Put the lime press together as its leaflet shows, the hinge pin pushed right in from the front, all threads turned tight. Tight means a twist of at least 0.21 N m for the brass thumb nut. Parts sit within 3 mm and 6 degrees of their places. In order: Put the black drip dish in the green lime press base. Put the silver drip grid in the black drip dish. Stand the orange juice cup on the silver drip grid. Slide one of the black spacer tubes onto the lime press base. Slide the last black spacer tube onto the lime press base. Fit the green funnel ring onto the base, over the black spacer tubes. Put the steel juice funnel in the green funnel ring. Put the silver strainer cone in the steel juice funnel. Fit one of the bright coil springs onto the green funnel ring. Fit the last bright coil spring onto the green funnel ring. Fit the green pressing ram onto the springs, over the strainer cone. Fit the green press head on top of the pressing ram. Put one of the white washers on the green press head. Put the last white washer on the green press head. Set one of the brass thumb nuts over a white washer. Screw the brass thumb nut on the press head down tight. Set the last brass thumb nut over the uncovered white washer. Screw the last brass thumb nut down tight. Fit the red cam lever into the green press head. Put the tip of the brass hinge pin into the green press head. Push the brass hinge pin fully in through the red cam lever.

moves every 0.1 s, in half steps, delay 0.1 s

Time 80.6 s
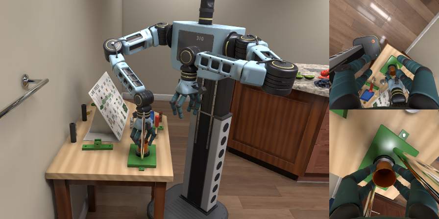C523 R484655513501600498582500557034t519476630i519525631m481525631r481476631e442559565 L526599482500600500418500443054t518535631i519465631m481464631r481535631e591549443

R501500501t500494500i500505500m500505500r500494500
Ri500503500r500496500
hold
hold
hold
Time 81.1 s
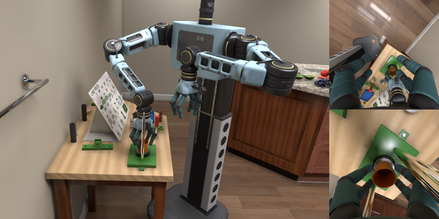C523 R484655513501600498582500557045t519469630i519530631m481530631r481470631e442559564 L526599482500600500418500443054t518535631i519465631m481464631r481535631e591549443

R500482503
R500462503
R500428503e484456506
R501400501
R500378500
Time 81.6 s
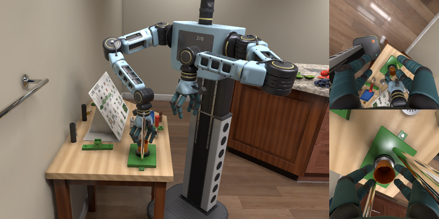C523 R484650513501600498582500557045t519469630i519530631m481530631r481470631e441557565 L526599482500600500418500443054t518535631i519465631m481464631r481535631e591549443

R501368501
R500364503
R500362503
R500360503e489428521 Le500502500
